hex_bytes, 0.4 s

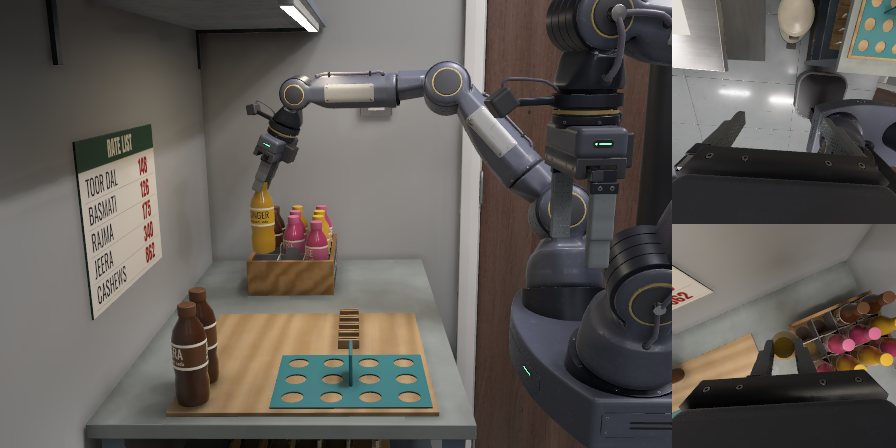R -171 237 1426, -40 90 15, 35 0 94, 28. L 250 174 655, 0 100 0, 5 0 100, 110. Base. Camera 510, 0 23 97, 100 2 0

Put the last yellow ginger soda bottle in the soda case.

712B6076579C7F98E6D62800800800800800800000800800800
